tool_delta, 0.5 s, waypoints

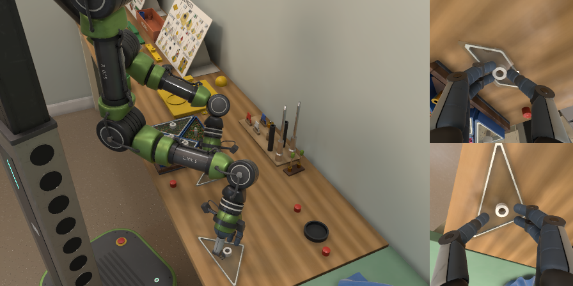R 38 933 713, 2 100 3, 54 -4 84, 40, tips 0 -29 145, 12 28 147, -12 28 147. L -6 947 1035, 1 100 3, -29 3 -96, 17, tips 0 17 146, 12 -17 147, -12 -18 147. Base. Camera 1774, 0 62 78, 100 0 0

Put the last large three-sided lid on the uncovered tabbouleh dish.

R500500500500500500499t500500500i500500500m500501500 L497496453501499498483t500488495i500510497m500509496 B500500500
